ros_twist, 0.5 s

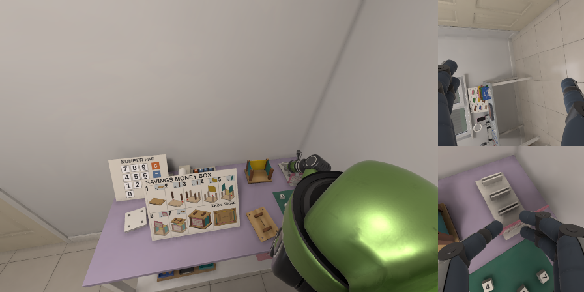R 369 -758 150, 26 -63 -73, -78 -59 23, 21, tips 0 -19 145, 12 19 146, -12 19 146. L 446 487 201, 73 53 -44, -36 -26 -90, 126, tips 0 75 145, 12 -74 147, -12 -74 147. Base. Head -35 40. Camera 102 -50 834, 63 -44 -64, -57 -82 0

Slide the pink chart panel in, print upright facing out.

right_twist: {linear: {x: -0.021, y: -0.073, z: -0.002}, angular: {x: 0.80, y: -0.47, z: -1.32}}
right_gripper: {position: 0.021}
right_thumb: {thumb_x: 0.000, thumb_y: 0.000, thumb_z: 0.000}
right_index: {index_x: 0.000, index_y: 0.000, index_z: 0.000}
right_middle: {middle_x: 0.000, middle_y: 0.000, middle_z: 0.000}
left_twist: {linear: {x: 0.000, y: 0.000, z: 0.000}, angular: {x: 0.00, y: 0.00, z: 0.00}}
left_gripper: {position: 0.126}
left_thumb: {thumb_x: 0.000, thumb_y: 0.000, thumb_z: 0.000}
left_index: {index_x: 0.000, index_y: 0.000, index_z: 0.000}
left_middle: {middle_x: 0.000, middle_y: 0.000, middle_z: 0.000}
cmd_vel: {linear: {x: 0.000, y: 0.000}, angular: {z: 0.000}}
head: {pan: 0.00, tilt: 0.00}
